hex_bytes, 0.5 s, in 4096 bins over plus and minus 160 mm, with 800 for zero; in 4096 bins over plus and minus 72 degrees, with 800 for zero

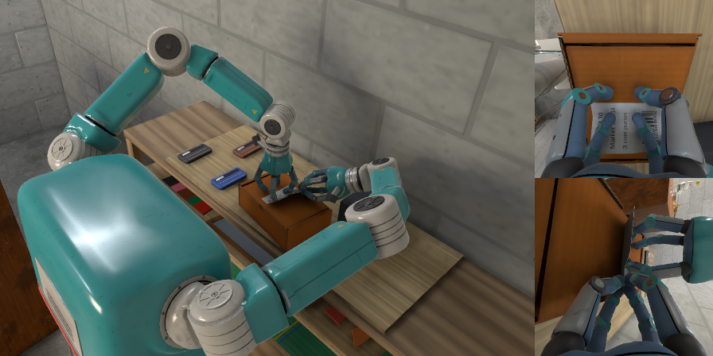R 116 743 947, -83 46 32, 4 -53 85, 1, tips 0 -7 123, 8 0 123, 0 8 123, -7 0 124. L 42 756 958, 1 100 5, 16 -5 99, 38, tips 0 27 123, 27 0 123, 0 -25 122, -25 0 122. Base. Camera 853, 2 60 80, 100 -3 0

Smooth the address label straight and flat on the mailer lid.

800800800800800800CE680073E7FF89D7FA80D80689580A743800801800800800800800800A7F8008008008008008008007F380E7E780080D800800800
